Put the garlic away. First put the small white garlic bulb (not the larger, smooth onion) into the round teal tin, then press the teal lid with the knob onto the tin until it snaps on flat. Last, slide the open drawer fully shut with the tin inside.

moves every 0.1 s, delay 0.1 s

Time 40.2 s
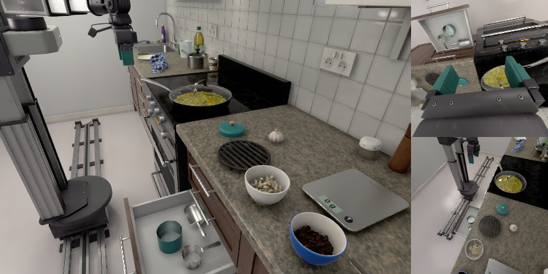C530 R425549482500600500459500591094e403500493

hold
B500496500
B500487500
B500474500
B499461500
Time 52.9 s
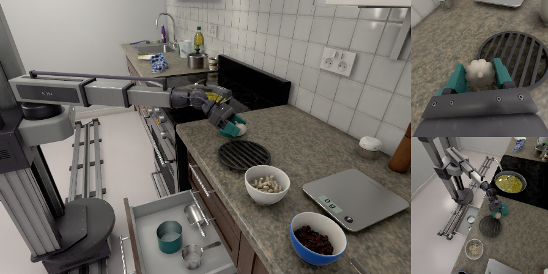C530 R531599441579543457452500412054e467578466

R442501489500509501500
R443501489500508501500
R442502489501508501500
R442503489501508501500
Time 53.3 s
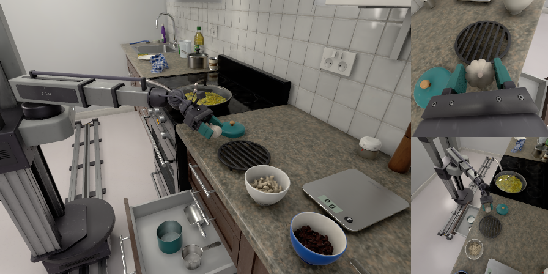C530 R508599437574543448442500418054e447578467

R442504490502507502500
R442505491502507503500
R442506490502507503500
R442506490503508504500
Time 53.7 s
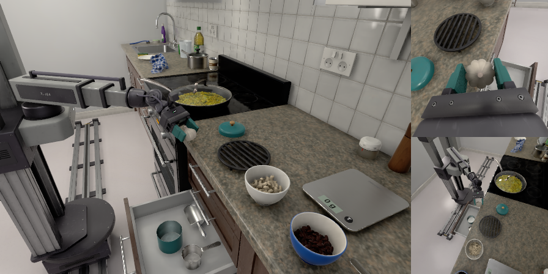C530 R485601433568545442435501424054e427578466

R443507491503507504500
R445507492503507504500
R453507493503506503500
R466505495502504502500
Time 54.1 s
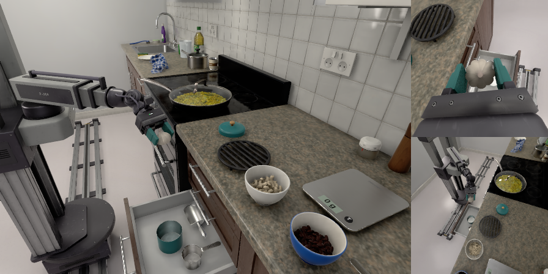C530 R463603429560551438428500430054e409578466

R480504497
hold
R498501499500501500500
hold
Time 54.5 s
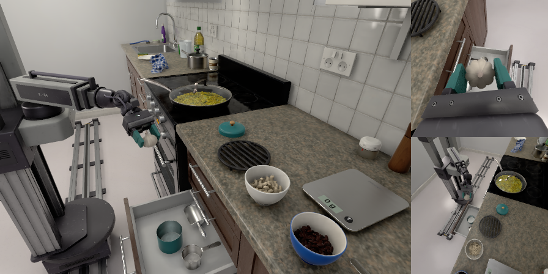C530 R453604427557553437426500433054e401579466

hold
hold
R500502501
R500505501
R500509500e500509500
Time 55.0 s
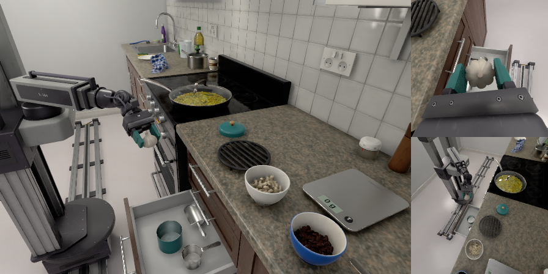C530 R453605427557553437426500433054e402579466

R500514500e500513500
R500518500e500517500
R500521500e500521500
R500524500e501522499
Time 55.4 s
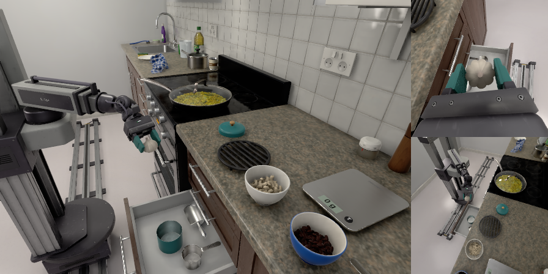C530 R453611427557553437426500433054e402584466

R500528500e501524499
R500530500e502524499
R500531500e502524499
R500528500e501524499
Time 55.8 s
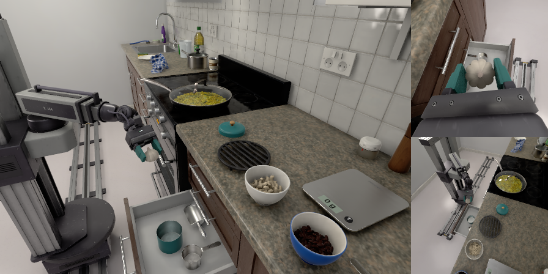C530 R453621427556554437426500433054e402593465

R500528500e500524499
R500527500e500524500
R500529500e501524499
R500528500e500524500
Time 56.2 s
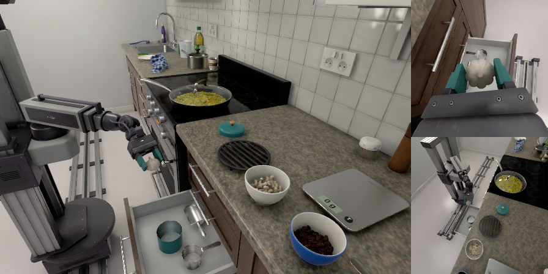C530 R453631427556554438426500433054e402603465

R500528500e500524500
R500528500e500524500
R500529500e500524500
R500527500e500524500
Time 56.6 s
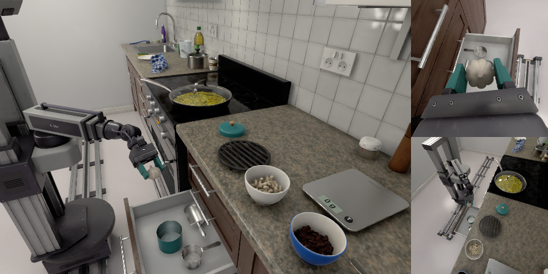C530 R453641427556555438426500433054e402613465

R500527500e500524500
R500527500e500524500
R500528500e500524500
R500528500e500524500
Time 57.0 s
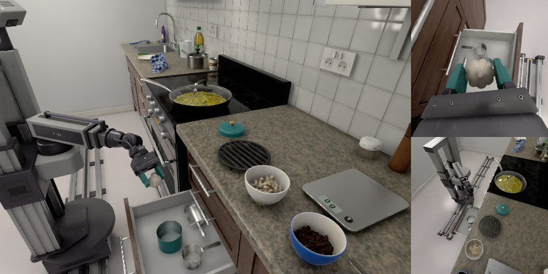C530 R453651427556554438426500433054e402623465

R500528500e500524500
R500527500e500524500
R500529500e500524500
R500528500e500524500
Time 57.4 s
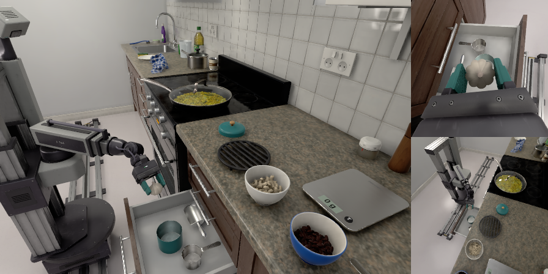C530 R453661427556554438426500433054e402633465

R500528500e500524500
R500528500e500524500
R500527500e500524500
R500527500e500524500
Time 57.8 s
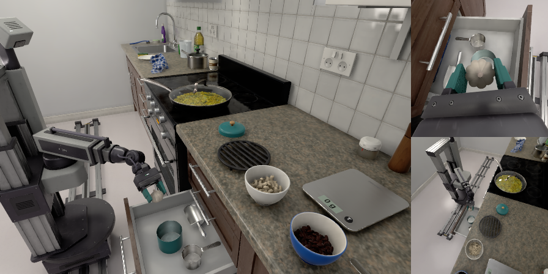C530 R453671427556555438426500433054e402643465

R500528500e500524500
R500528500e500524500
R500527500e500524500
R500525500e499524501
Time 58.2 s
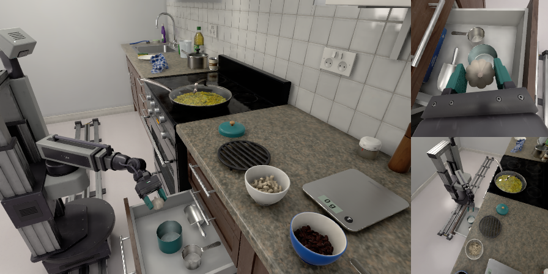C530 R453681427556554438426500433054e402653465

R500521500e498524502
R499517500e499519501
R499512500e499512501
R500506500
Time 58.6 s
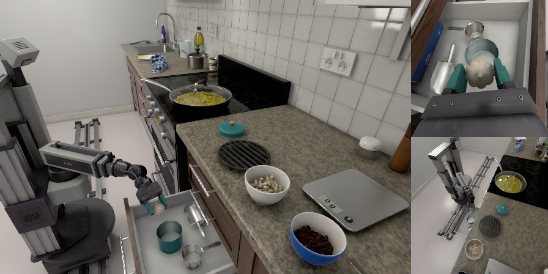C530 R453689427557553437426500433054e402663466

hold
hold
hold
R505503494501500501500
R511506487503500503500
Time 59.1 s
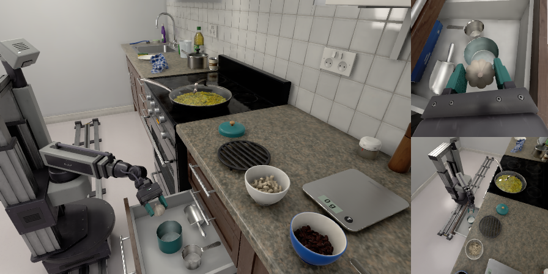C530 R453690427557553437426500433054e402664465

R519512479506500505500
R523517474509500508500
R522524475513500512500
R517528480517500515500
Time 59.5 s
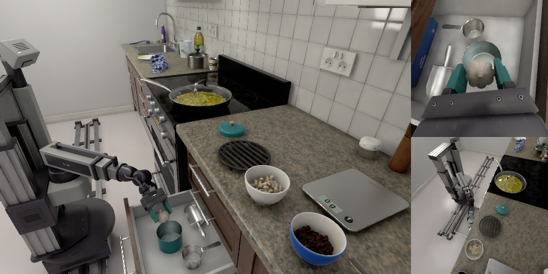C530 R460694420553561441426500433054e411664457

R511529487519500516500
R506527493519500517500
R503524497519500517500
R501521500520500517500
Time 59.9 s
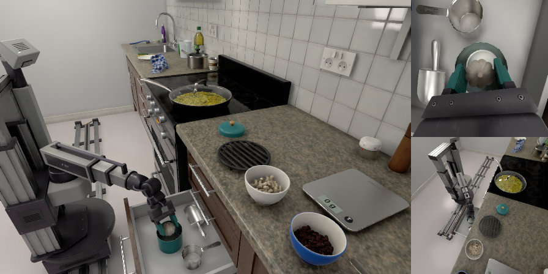C530 R465705414537583459426500433054e424664444

R499517501520500517500
R498513502519500517500
R498508502517500516500
R498505502515500514500
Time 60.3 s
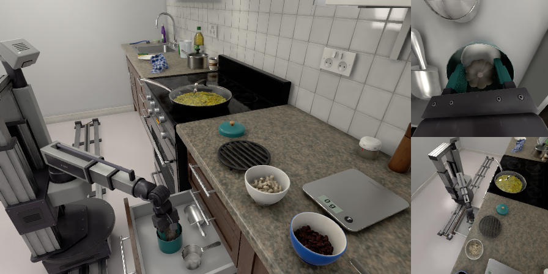C530 R465711414516597483426500433054e435664434

R498502501512500510500
R499501501507500507500
R499501501503500504500
hold
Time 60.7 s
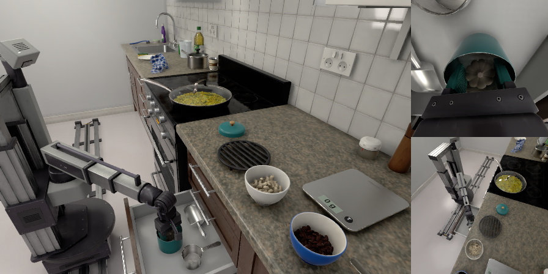C530 R464713415501600499426500433054e442664427

hold
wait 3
R500501500
R500503500
R500504500
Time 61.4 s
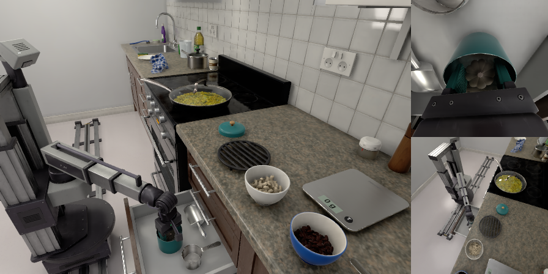C530 R464713415500600500426500433054e442664427

R500504500
R500504500
R500505500
R500505500
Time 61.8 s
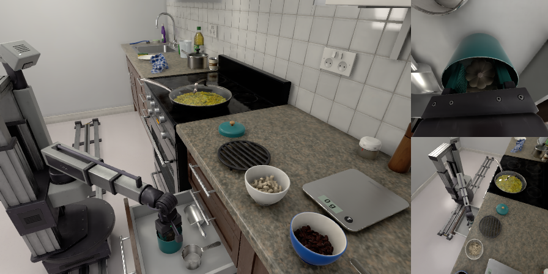C530 R464715415500600500426500433054e442666427

R500505500
R500505500
R500504500
R500503500
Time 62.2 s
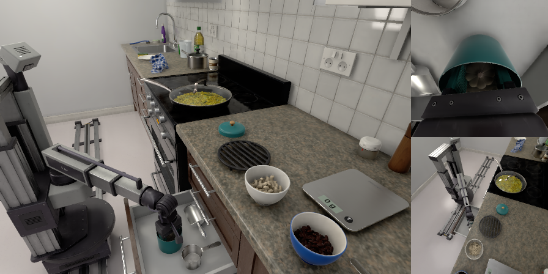C530 R464717415500600500426500433054e442668427

R500502500
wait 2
R500500500500500500510
R500500500500500500505
hold
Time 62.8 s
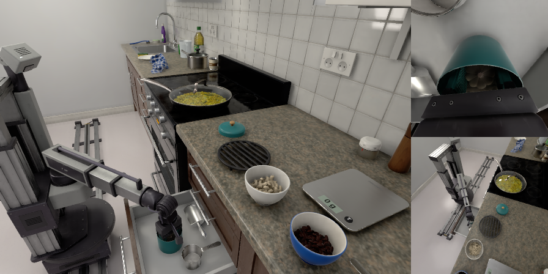C530 R464718415500600500426500433054e442669427

hold
hold
hold
hold
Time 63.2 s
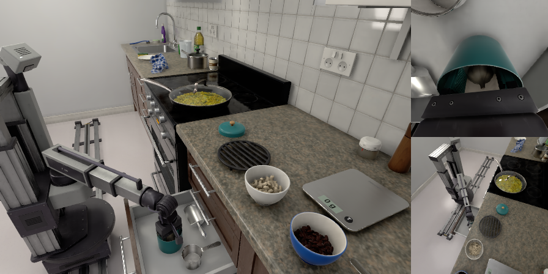C530 R464718415500600500426500433059e442669427

R500499500
R500496500
R500492500e500492499
R500488500e500488499
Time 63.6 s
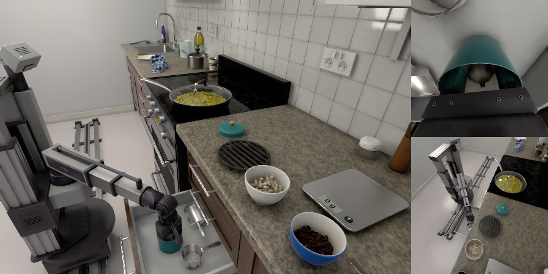C530 R464717415500600500426500433059e442668427

R500485500e500485499
R500481500e500481499
R500478500e500478499
R500475500e500477500
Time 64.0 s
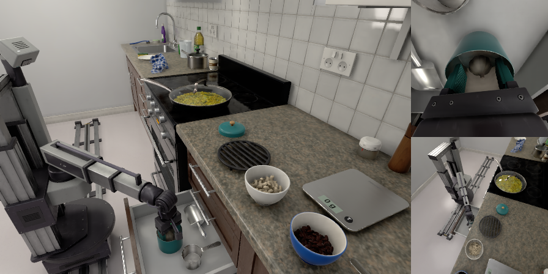C530 R464710415500600500426500433059e442662427

R500472500e500476500
R500469500e500476500
R500470500e500476500
R500469500e500476499
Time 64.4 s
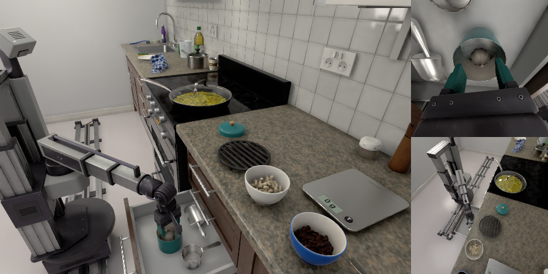C530 R464700415500600500426500433059e442653427

R500469500e500476499
R500470500e500476499
R500470500e500476500
R500469500e500476500
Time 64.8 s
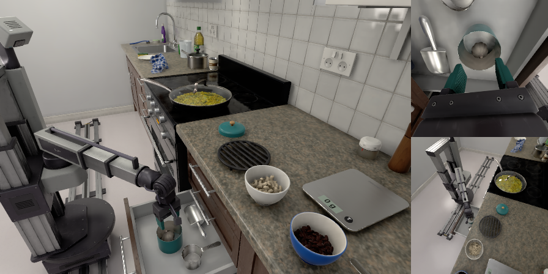C530 R464690415500600500426500433059e442643427

R500468500e500476500
R500469500e500476500
R500470500e500476500
R500470500e500476500
